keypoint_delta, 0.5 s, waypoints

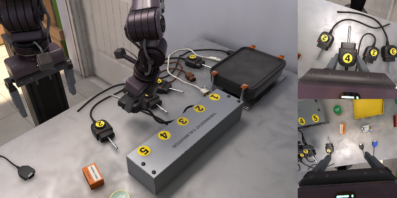R -246 416 532, 0 100 0, -77 0 -64, 110. L -63 564 695, -29 94 19, 55 0 83, 54. Camera 645, -2 62 78, 100 4 0

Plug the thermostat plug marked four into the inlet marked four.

R500500500500500500500500500 L476392513520501497508501531
